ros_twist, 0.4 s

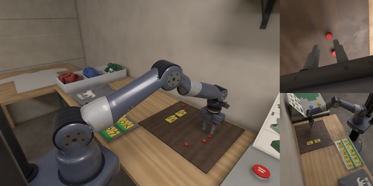R 563 -408 62, -1 1 -100, -43 -90 0, 34. Base. Camera -200 -370 625, 80 40 -45, 44 -90 -1

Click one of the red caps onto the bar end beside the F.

twist: {linear: {x: 0.007, y: -0.026, z: -0.040}, angular: {x: -0.01, y: 0.00, z: 0.05}}
gripper: {position: 0.034}
cmd_vel: {linear: {x: 0.000, y: 0.000}, angular: {z: 0.000}}
